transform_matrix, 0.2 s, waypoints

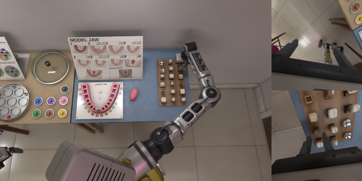R 322 -649 78, 0 1 -100, 60 80 0, 33. L 414 375 259, 0 0 -100, 0 -100 0, 110. Base. Camera 60 -99 1207, 26 -19 -95, -61 -79 -1
right matrix: -0.803 0.596 0.000 0.322 0.596 0.803 0.006 -0.649 0.004 0.005 -1.000 0.078; gripper: 0.033
left matrix: 1.000 0.000 0.000 0.414 0.000 -1.000 0.000 0.375 0.000 0.000 -1.000 0.259; gripper: 0.110
base: 0.000 0.000 0.000

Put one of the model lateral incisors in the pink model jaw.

right matrix: -0.805 0.594 -0.001 0.322 0.594 0.805 0.001 -0.648 0.001 0.000 -1.000 0.075
left matrix: 1.000 0.000 0.000 0.413 0.000 -1.000 0.000 0.375 0.000 0.000 -1.000 0.260
base: -0.001 0.000 0.000
